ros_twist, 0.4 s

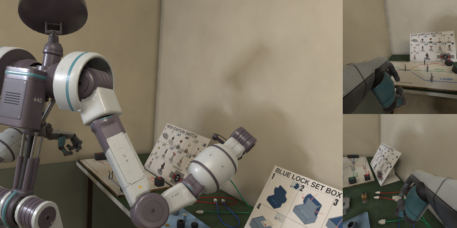R 421 -579 985, 0 38 -93, 98 16 7, 0, tips 24 44 133, 27 73 136, 9 56 78. L 461 222 921, 10 -50 -86, -97 14 -19, 9, tips 24 -37 133, 26 -80 135, 8 -54 93. Base. Camera -975 -980 1481, 90 41 -17, 42 -91 6

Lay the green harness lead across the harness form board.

right_twist: {linear: {x: 0.101, y: -0.024, z: 0.205}, angular: {x: 0.07, y: -0.14, z: -0.60}}
right_gripper: {position: 0.000}
right_thumb: {thumb_x: 0.003, thumb_y: 0.015, thumb_z: -0.009}
right_index: {index_x: 0.005, index_y: -0.016, index_z: -0.010}
right_middle: {middle_x: 0.000, middle_y: 0.000, middle_z: 0.000}
left_twist: {linear: {x: 0.000, y: 0.000, z: 0.000}, angular: {x: 0.00, y: 0.00, z: 0.00}}
left_gripper: {position: 0.009}
left_thumb: {thumb_x: 0.000, thumb_y: 0.000, thumb_z: 0.000}
left_index: {index_x: 0.000, index_y: 0.000, index_z: 0.000}
left_middle: {middle_x: 0.000, middle_y: 0.000, middle_z: 0.000}
cmd_vel: {linear: {x: 0.000, y: 0.000}, angular: {z: 0.000}}
